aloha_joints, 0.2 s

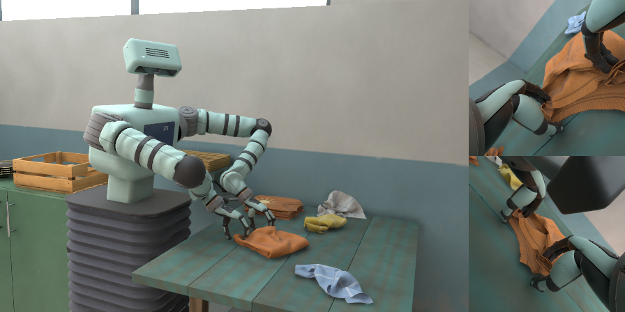R joints 81 19 -102 113 56 -111 156, 389 39 817, 19 3 -98, 98 9 19, 42, tips 13 12 104, 18 67 105, 3 67 105. L joints 83 53 -113 126 36 -90 149, 435 154 818, 19 0 -98, -98 0 -19, 47, tips 13 -10 105, 18 -69 105, 3 -69 105. Torso joints 246. Base. Camera 946 -1254 1324, -40 90 -16, 91 41 3
[1.442, 0.920, -1.970, 2.199, 0.620, -1.562, 2.597, 0.58, 0.013, -0.010, 0.105, 0.018, -0.069, 0.105, 0.003, -0.069, 0.105, 1.419, 0.334, -1.777, 1.969, 0.970, -1.944, 2.725, 0.52, 0.013, 0.012, 0.104, 0.018, 0.067, 0.105, 0.003, 0.067, 0.105, 0.246, 0.000, 0.000, 0.000]

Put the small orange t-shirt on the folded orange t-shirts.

[1.421, 0.912, -1.973, 2.186, 0.579, -1.588, 2.620, 0.34, 0.013, -0.014, 0.105, 0.018, -0.065, 0.105, 0.003, -0.065, 0.105, 1.384, 0.331, -1.771, 1.954, 0.925, -1.972, 2.718, 0.40, 0.013, 0.017, 0.104, 0.018, 0.062, 0.105, 0.003, 0.062, 0.105, 0.245, 0.000, 0.000, 0.000]
